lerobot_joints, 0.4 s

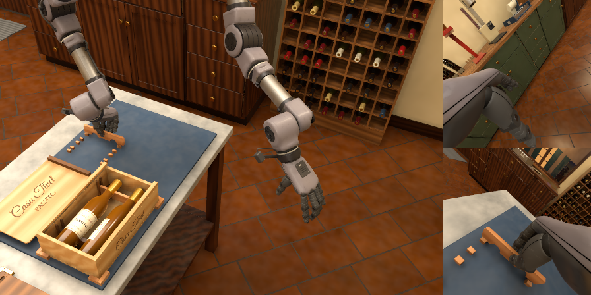R joints -52 0 102 31 -77 -140, -91 -196 49, -1 2 -100, -58 81 2, 3, tips 15 34 124, 21 53 126, 5 52 125, -11 49 122, -28 48 109. L joints 29 -13 50 160 43 -167, 617 15 160, 0 0 -100, -100 0 0, 96, tips 15 12 123, 26 -105 124, 5 -106 125, -16 -106 122, -40 -102 103. Torso joints 682. Base. Camera 1088 -697 1115, -55 50 -68, 64 77 5
{"right_j1.pos": -51.9, "right_j2.pos": 0.0, "right_j3.pos": 102.0, "right_j4.pos": 31.3, "right_j5.pos": -76.9, "right_j6.pos": -140.3, "right_grip.pos": 3, "right_thumb_x.pos": 15.0, "right_thumb_y.pos": 34.4, "right_thumb_z.pos": 124.1, "right_index_x.pos": 20.9, "right_index_y.pos": 53.2, "right_index_z.pos": 125.9, "right_middle_x.pos": 5.0, "right_middle_y.pos": 51.7, "right_middle_z.pos": 124.5, "right_ring_x.pos": -10.9, "right_ring_y.pos": 48.8, "right_ring_z.pos": 121.8, "right_little_x.pos": -28.3, "right_little_y.pos": 48.3, "right_little_z.pos": 109.4, "left_j1.pos": 29.1, "left_j2.pos": -13.5, "left_j3.pos": 49.8, "left_j4.pos": 160.4, "left_j5.pos": 43.5, "left_j6.pos": -167.4, "left_grip.pos": 100, "left_thumb_x.pos": 15.0, "left_thumb_y.pos": 12.0, "left_thumb_z.pos": 123.1, "left_index_x.pos": 25.9, "left_index_y.pos": -105.4, "left_index_z.pos": 124.4, "left_middle_x.pos": 5.0, "left_middle_y.pos": -106.2, "left_middle_z.pos": 125.3, "left_ring_x.pos": -16.1, "left_ring_y.pos": -106.3, "left_ring_z.pos": 121.7, "left_little_x.pos": -39.7, "left_little_y.pos": -102.0, "left_little_z.pos": 103.2, "t1.pos": 681.9, "forward.pos": 0.0, "left.pos": 0.0, "turn_left.pos": 0.0}

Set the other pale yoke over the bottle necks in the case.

{"right_j1.pos": -53.9, "right_j2.pos": 2.1, "right_j3.pos": 115.1, "right_j4.pos": 32.3, "right_j5.pos": -86.0, "right_j6.pos": -133.9, "right_grip.pos": 0, "right_thumb_x.pos": 17.0, "right_thumb_y.pos": 51.2, "right_thumb_z.pos": 118.2, "right_index_x.pos": 20.0, "right_index_y.pos": 40.7, "right_index_z.pos": 120.9, "right_middle_x.pos": 5.0, "right_middle_y.pos": 48.6, "right_middle_z.pos": 122.5, "right_ring_x.pos": -11.0, "right_ring_y.pos": 45.6, "right_ring_z.pos": 120.3, "right_little_x.pos": -28.9, "right_little_y.pos": 49.0, "right_little_z.pos": 109.2, "left_j1.pos": 29.2, "left_j2.pos": -13.5, "left_j3.pos": 49.8, "left_j4.pos": 160.4, "left_j5.pos": 43.4, "left_j6.pos": -167.3, "left_grip.pos": 100, "left_thumb_x.pos": 15.0, "left_thumb_y.pos": 11.9, "left_thumb_z.pos": 123.1, "left_index_x.pos": 25.9, "left_index_y.pos": -105.4, "left_index_z.pos": 124.4, "left_middle_x.pos": 5.0, "left_middle_y.pos": -106.2, "left_middle_z.pos": 125.3, "left_ring_x.pos": -16.1, "left_ring_y.pos": -106.3, "left_ring_z.pos": 121.7, "left_little_x.pos": -39.7, "left_little_y.pos": -102.0, "left_little_z.pos": 103.2, "t1.pos": 681.9, "forward.pos": 0.0, "left.pos": 0.0, "turn_left.pos": 0.0}
